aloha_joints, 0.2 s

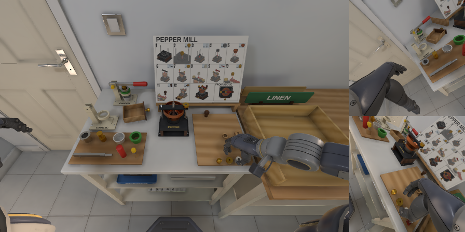R joints 82 103 -118 129 61 -26 31, 359 -224 62, 0 0 -100, 85 52 0, 37, tips 15 21 124, 24 73 126, 6 73 125, -10 40 66, -21 39 59. L joints -81 -59 137 108 73 -103 -12, 328 478 197, 0 0 -100, -100 0 0, 96, tips 15 12 123, 21 -106 124, 4 -106 125, -13 -107 122, -28 -104 102. Torso joints 561. Base. Head 0 49. Camera 110 1 579, 66 0 -75, 0 -100 0
[-1.412, -1.023, 2.389, 1.887, 1.282, -1.800, -0.202, 1.00, 0.015, 0.012, 0.123, 0.021, -0.106, 0.124, 0.004, -0.106, 0.125, -0.013, -0.107, 0.122, -0.028, -0.104, 0.102, 1.428, 1.790, -2.060, 2.257, 1.071, -0.454, 0.538, 0.39, 0.015, 0.021, 0.124, 0.024, 0.073, 0.126, 0.006, 0.073, 0.125, -0.010, 0.040, 0.066, -0.021, 0.039, 0.059, 0.561, 0.000, 0.000, 0.000, 0.002, 0.850]

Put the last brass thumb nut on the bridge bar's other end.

[-1.412, -1.024, 2.389, 1.887, 1.282, -1.800, -0.202, 1.00, 0.015, 0.012, 0.123, 0.021, -0.106, 0.124, 0.004, -0.106, 0.125, -0.013, -0.107, 0.122, -0.028, -0.104, 0.102, 1.420, 1.805, -2.104, 2.229, 1.155, -0.387, 0.399, 0.39, 0.015, 0.021, 0.124, 0.024, 0.073, 0.126, 0.006, 0.073, 0.125, -0.010, 0.040, 0.066, -0.021, 0.039, 0.059, 0.560, 0.000, 0.000, 0.000, 0.005, 0.849]
